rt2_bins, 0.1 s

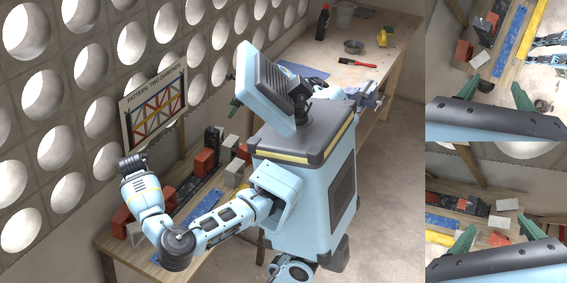R 459 -307 274, 40 17 -90, 42 -91 1, 89. L 400 364 311, 4 -29 -96, -99 -16 0, 68. Base. Camera -373 1205 1453, 41 -67 -62, -85 -53 1

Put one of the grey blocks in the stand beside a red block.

0 132 126 125 127 130 113 53 128 128 128 128 128 128 98 128 128 128
